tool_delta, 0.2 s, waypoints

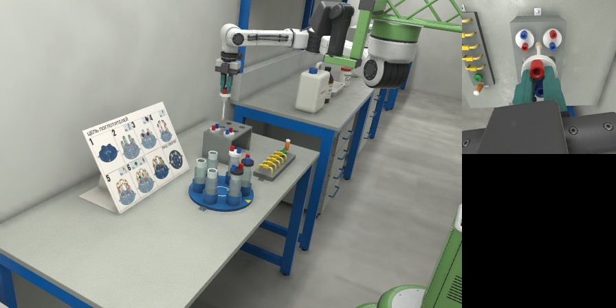R 23 459 1611, 0 100 0, -95 0 32, 15. Base. Camera 1583, 4 42 90, 100 -10 0

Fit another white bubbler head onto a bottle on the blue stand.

R556494503501500493494 B500500500
